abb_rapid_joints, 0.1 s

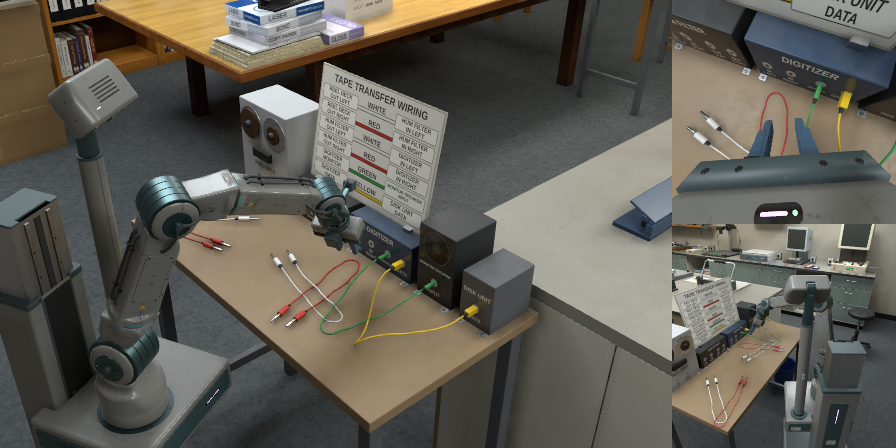R joints -5 17 50 99 7 45 -43, 376 443 100, 0 51 -86, 100 1 1, 31. Torso joints 294. Base. Camera 976 -922 1086, -36 77 -53, 91 41 -1
MoveAbsJ [-5.3,17.4,50.3,99.5,7.0,45.0,-43.1], vmax, fine, tool0;
g_MoveTo 30.9;
Set_torso [293.6];
Set_base [0.0,0.0,0.0];

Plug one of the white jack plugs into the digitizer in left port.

MoveAbsJ [-3.1,19.1,57.9,101.1,9.7,49.4,-58.0], vmax, fine, tool0;
Set_base [0.1,0.0,0.0];
